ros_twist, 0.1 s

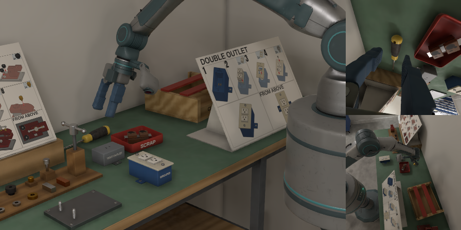R 681 305 949, 5 37 -93, -99 -7 -8, 50. Base. Camera -756 1248 1555, 72 -60 -34, -65 -76 -1

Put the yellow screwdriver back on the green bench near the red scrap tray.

twist: {linear: {x: -0.114, y: -0.055, z: 0.141}, angular: {x: -0.27, y: -0.53, z: -0.22}}
gripper: {position: 0.050}
cmd_vel: {linear: {x: 0.000, y: 0.000}, angular: {z: 0.00}}
